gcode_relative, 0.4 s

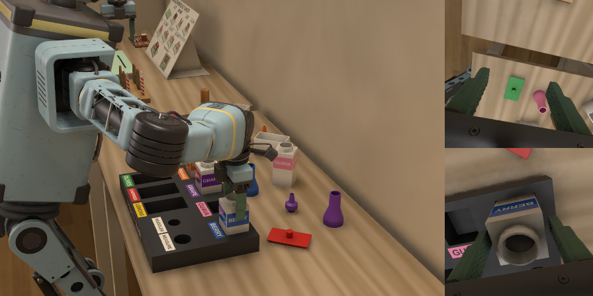R 309 -420 102, 0 0 -100, -16 -99 0, 71. L 350 435 292, 0 0 -100, 99 -17 0, 71. Base. Camera -287 -1472 829, 43 80 -43, 88 -48 -1

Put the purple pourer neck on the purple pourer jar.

T1 G91 G1 X21.2 Y-4.1 Z84.5 A0.0 B-0.2 C12.2 S70.7
